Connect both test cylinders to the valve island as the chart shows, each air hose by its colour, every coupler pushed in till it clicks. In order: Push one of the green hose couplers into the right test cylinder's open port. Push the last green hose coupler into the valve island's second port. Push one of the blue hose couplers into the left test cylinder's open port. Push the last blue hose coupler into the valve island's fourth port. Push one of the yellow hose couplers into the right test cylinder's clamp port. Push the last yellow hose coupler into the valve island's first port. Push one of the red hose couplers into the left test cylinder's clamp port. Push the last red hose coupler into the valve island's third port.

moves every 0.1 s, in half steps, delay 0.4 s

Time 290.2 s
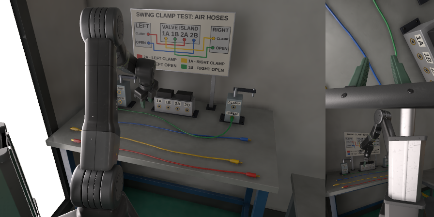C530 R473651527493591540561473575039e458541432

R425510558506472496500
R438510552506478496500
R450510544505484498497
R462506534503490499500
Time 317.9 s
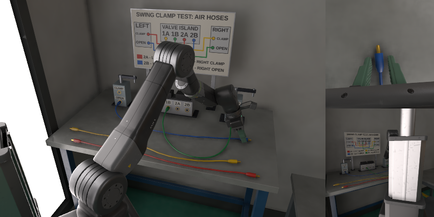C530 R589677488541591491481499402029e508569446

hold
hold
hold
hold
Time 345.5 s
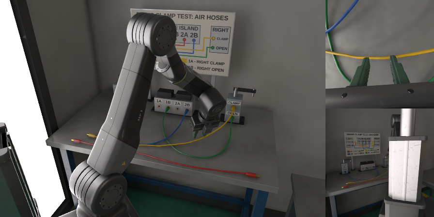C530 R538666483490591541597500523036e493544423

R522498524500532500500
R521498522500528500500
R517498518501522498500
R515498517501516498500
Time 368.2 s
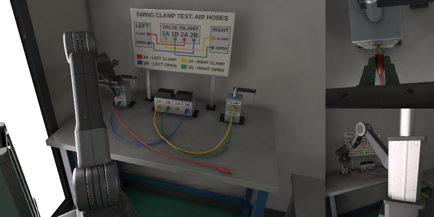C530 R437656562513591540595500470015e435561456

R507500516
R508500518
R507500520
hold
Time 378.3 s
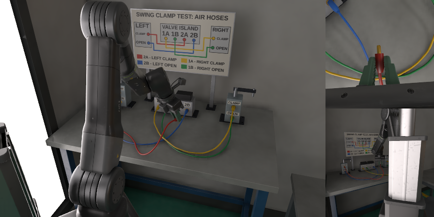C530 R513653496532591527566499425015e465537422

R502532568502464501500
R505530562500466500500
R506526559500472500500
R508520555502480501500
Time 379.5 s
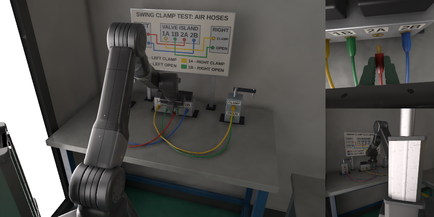C530 R513669533512591540596500470015e473554449

R501498503
R503498508
R504498510
R504498510
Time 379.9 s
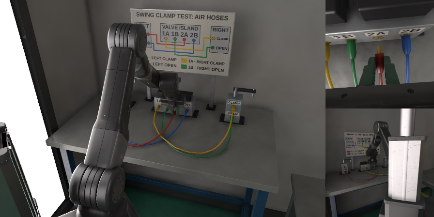C530 R513669534512591540595500470015e473554449

R504498512
R504498512
R504498512
R505498513
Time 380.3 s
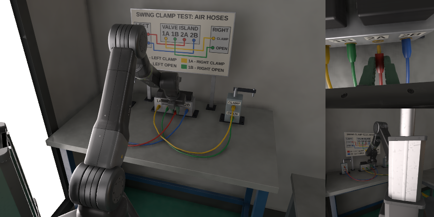C530 R514669536512591540595500470015e473556450

R506498517
R506498517
R506498517
R508498518
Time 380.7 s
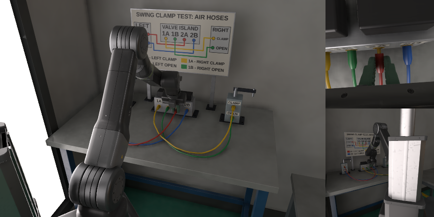C530 R515669539512591539596500470015e474557452

R505498513
hold
hold
R502498505
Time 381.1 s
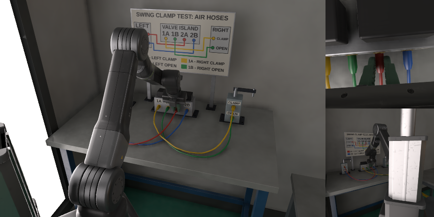C530 R515669541512591539595500470015e474559453

R500498500505500498516
hold
R500498500
hold
hold
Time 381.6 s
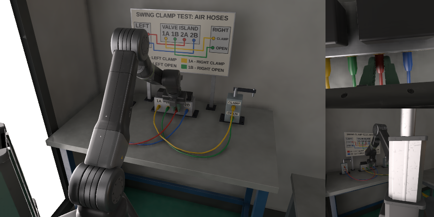C530 R515669541512591539595500470014e474558453

hold
R500494496
R495482485
R492466473500500500510
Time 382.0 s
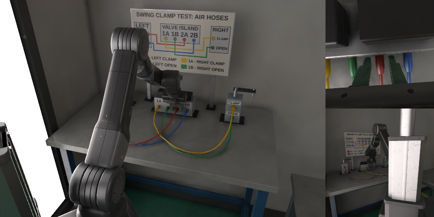C530 R515669541513591540595500470030e474558453

R487450462
R485442453500500500524
R481436440
R479432431500500500515
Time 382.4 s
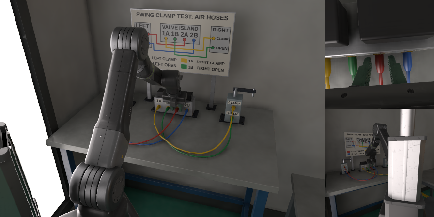C530 R515667539513591540595500470030e473555450

R478434426
R478440426500500500509
R480450433
R481458445497500501503
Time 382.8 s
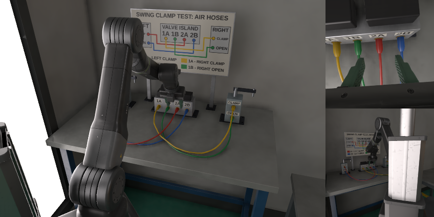C530 R511654528513591541595500470064e469544436

R487468458
R491476468
R495486481500500500500
hold
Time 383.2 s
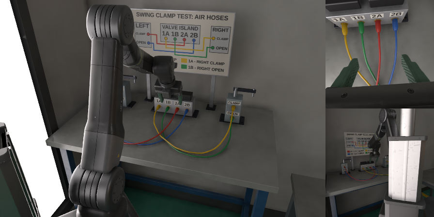C530 R507642513513590541595500470080e465536420

hold
hold
hold
hold
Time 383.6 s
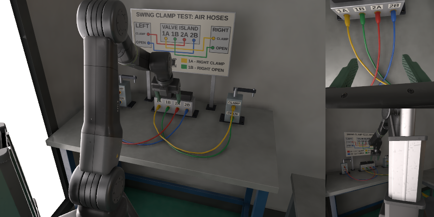C530 R505638508513591540596500470080e464534415

hold
hold
hold
hold
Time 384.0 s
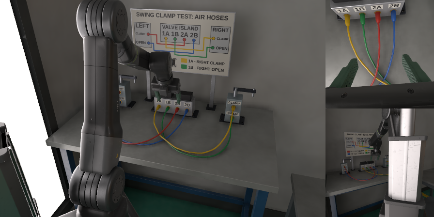C530 R505638508513591540595500470080e464534415

hold
hold
hold
hold
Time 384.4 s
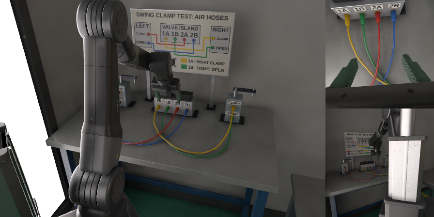C530 R505638508513591540595500470080e464534415

hold
hold
hold
hold
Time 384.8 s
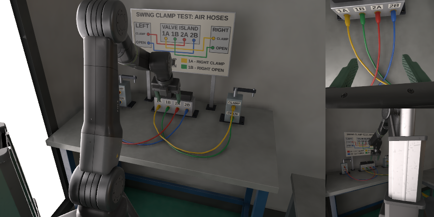C530 R505638508513591540595500470080e464534415

done
